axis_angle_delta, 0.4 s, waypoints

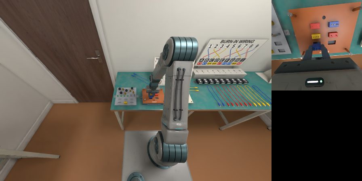R 495 -2 882, -1 0 -100, -1 -100 0, 29. Base. Camera 0 149 1571, 63 -1 -78, -1 -100 0

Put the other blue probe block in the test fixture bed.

position: 0.0 -0.1 -1.0; rotation: -0.01 -0.49 0.87 0.5; gripper: 2.0
base: 0.0 0.0 0.0
